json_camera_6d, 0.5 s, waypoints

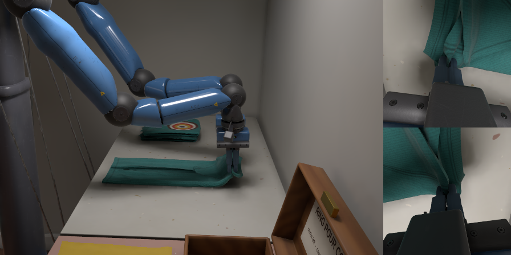R 124 122 1256, 2 95 32, 100 -1 -4, 7. L 129 78 1387, 2 95 32, -100 1 4, 5. Base. Camera 580, 2 -95 -32
{"right": {"position": [0.124, 0.122, 1.256], "rotation": [0.040, -0.325, 0.945, 0.999, -0.007, -0.045], "gripper": 0.007}, "left": {"position": [0.129, 0.078, 1.387], "rotation": [-0.037, 0.319, -0.947, -0.999, 0.006, 0.042], "gripper": 0.005}, "base": [0.000, 0.000, 0.000]}

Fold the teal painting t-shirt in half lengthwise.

{"right": {"position": [0.078, 0.067, 1.239], "rotation": [0.040, -0.321, 0.946, 0.986, -0.139, -0.089], "gripper": 0.008}, "left": {"position": [0.084, 0.022, 1.370], "rotation": [-0.037, 0.318, -0.947, -0.986, 0.142, 0.086], "gripper": 0.000}, "base": [0.000, 0.000, 0.000]}
